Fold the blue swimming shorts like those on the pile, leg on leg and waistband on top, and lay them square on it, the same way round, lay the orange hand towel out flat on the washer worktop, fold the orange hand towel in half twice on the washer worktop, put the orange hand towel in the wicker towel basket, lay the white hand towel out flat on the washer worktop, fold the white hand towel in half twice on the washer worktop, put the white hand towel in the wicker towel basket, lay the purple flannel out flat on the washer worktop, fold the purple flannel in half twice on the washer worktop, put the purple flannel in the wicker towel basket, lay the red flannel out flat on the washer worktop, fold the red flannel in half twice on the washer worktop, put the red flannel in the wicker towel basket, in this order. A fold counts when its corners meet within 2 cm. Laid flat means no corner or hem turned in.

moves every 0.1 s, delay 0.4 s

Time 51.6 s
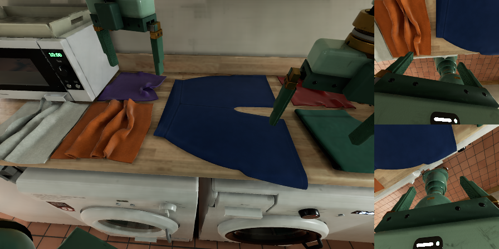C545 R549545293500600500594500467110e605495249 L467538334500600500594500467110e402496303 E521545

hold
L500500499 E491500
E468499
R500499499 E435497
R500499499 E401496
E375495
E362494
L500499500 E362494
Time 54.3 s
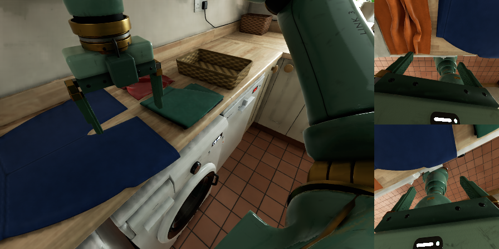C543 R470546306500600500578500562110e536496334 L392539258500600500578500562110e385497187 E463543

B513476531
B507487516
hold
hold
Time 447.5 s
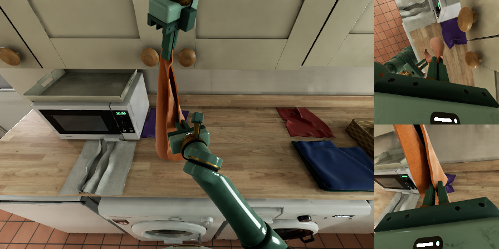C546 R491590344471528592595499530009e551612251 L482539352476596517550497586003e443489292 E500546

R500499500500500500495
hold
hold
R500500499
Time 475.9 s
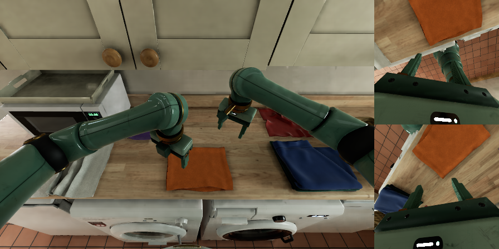C546 R537607348501600506415497553072e590562298 L485608316500600506585503447072e416568298 E500546

R500522499e502518502 L500522500e497506506
R500520500e502517502 L500519499e498507505
R500520500e502517502 L500520499e499508505
R500519499e502517502 L500519500e499509505
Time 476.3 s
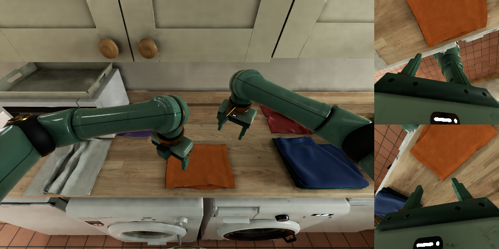C546 R537609347500600505415498553072e591560298 L485609316500600506585503447072e414558301 E500546

R500519499e502517502 L500518500e499509505
R500518500e502517503 L500517499e499509505
R500519500e502518503 L500519499e500510505
R500520500e502518503 L500520500e500510505
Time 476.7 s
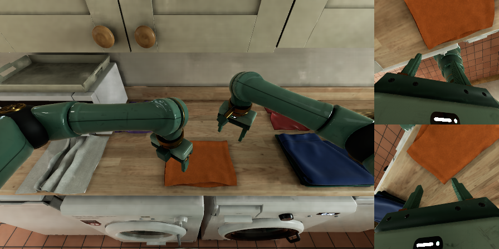C546 R537609346500600505415498553072e592559298 L485609315500600506585503447072e414553302 E500546

R500519500e502517503 L500520500e500509505
R500518499e503517503 L500519500e501507506
R500517499e503516504 L500517499e501505506
R500513500e504513504 L500513499e501503506
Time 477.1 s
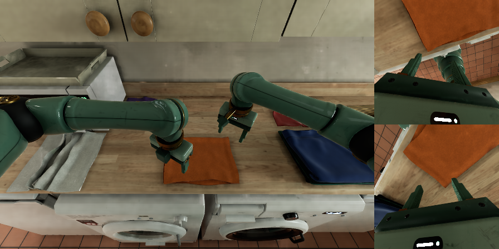C546 R538609344500600505415498553072e593558297 L485609313500600505585503447072e414549303 E500546

R500507500e503506503 L500507499e502496504
R500501499 Le502493502
hold
L500500499
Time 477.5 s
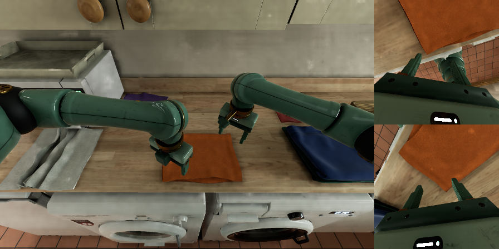C546 R537607342500600505415497553072e595556297 L485608311500600506585503447072e414542303 E500546

hold
hold
R494501506500497500500 L504502501500497500500
R488501512500494500500 L509503502499494500500
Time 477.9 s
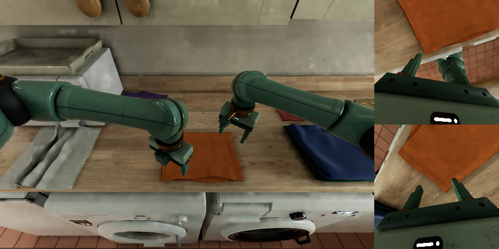C546 R538607342500600505415497553072e595555297 L485607311500600506585503447072e414539304 E500546

R483503517499491500500 L513505504499491500500
R480505519499489500500 L516507505499489500500
R479506518499488499500 L517509505499488499500
R479507517499488499500 L517510505499487499500
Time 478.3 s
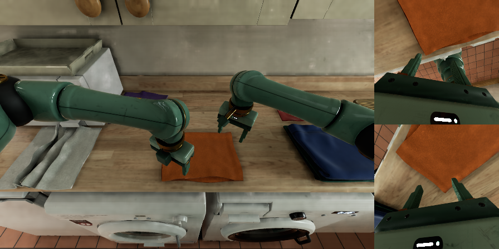C546 R535607345500600505413498549072e592555299 L487608311500600505587503451072e416539304 E500546

R478508514500488500500 L517511506499487499500
R477510511500488500500 L517511506499488499500
R478512508500488500500 L517512505499489499500
R478513507500488500500 L516513506500489500500
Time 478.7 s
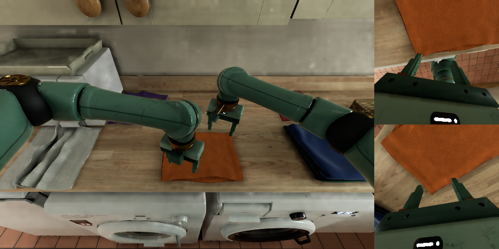C546 R526610353501600502406500534072e579557303 L494612314500600503594501467072e424541306 E500546

R478515506500488500500 L515515506500488500500
R478517506500488500500 L515516505499488499500
R481518505500489500500 L514515505499490499500
R485516503500491500500 L512513505500491500500
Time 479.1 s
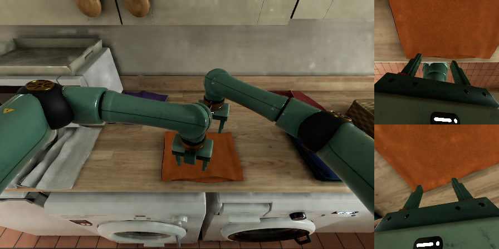C546 R517615357500600501401500516072e566559305 L501617317499600501599501484072e432544306 E500546

R489512502500493501500 L509511503500493500500
R492509502500495500500 L506508502500495500500
R496505501
R498501500501499500500
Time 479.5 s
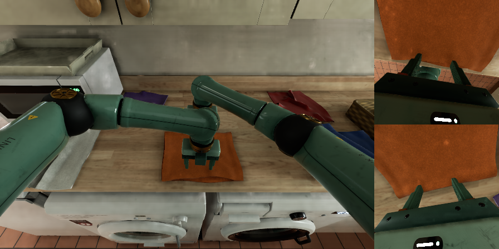C546 R509622359501600500400501501072e555562304 L507624319499600500600501500072e439549306 E500546

hold
hold
hold
R500500499 L500500500
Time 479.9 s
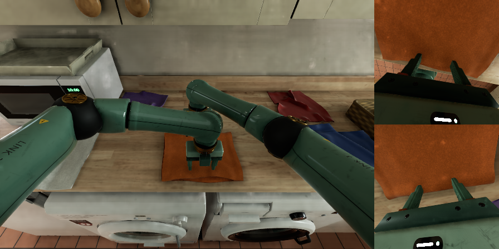C546 R507624360501600500400501496072e551562304 L509626320499600500600501504072e441550306 E500546

R500502499 L500502500
R501505499 L500505499
R501507499 L499507499
R500508499500501500500 L499508500
R500508500 L499509500
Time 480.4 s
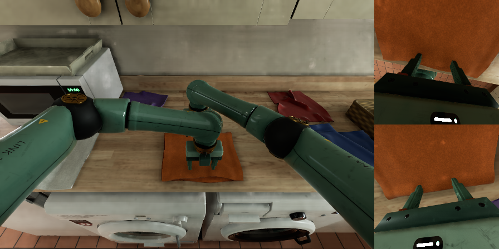C546 R507625360500600500400500496072e551563304 L509626320499600500600501504072e441550306 E500546

R501508500 L500509499
R500506499 L500506499
hold
hold
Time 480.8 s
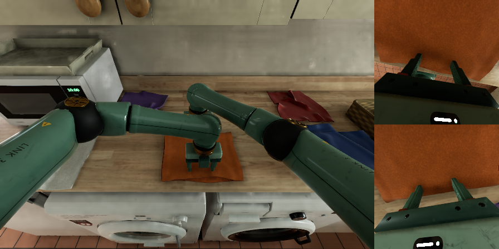C546 R507628360500600500400500497072e550564303 L508630320499600500600501504072e441553305 E500546

hold
hold
R501502499 L500502500
hold
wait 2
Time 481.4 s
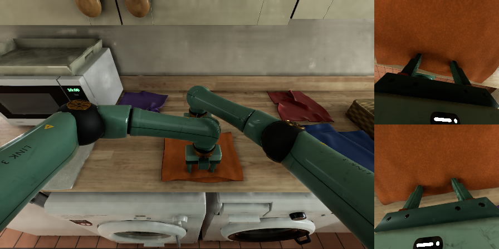C546 R507630360500600500400500497072e550565303 L508631320499600500600501504072e442554305 E500546

hold
R500502499500500500490 L500502499500500500490
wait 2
R501503500
R501502500499500500490 L499502500500500500490
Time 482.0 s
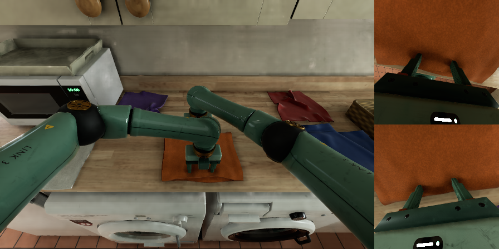C546 R507630360500600501400500497072e550565303 L508631320500600500600500504072e442554305 E500546

hold
hold
R500503499
R500502499500500500490 L500502500500500500490
